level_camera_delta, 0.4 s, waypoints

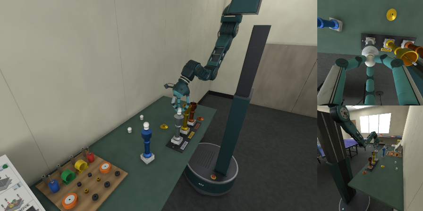R 125 427 771, -1 100 0, 84 0 54, 23, tips 0 -20 152, 17 10 153, -17 10 152. Base. Camera 697, 0 47 88, 100 -1 0

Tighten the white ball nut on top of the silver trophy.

R500507500500586499487t500501500i498499499m502499501 B500500500
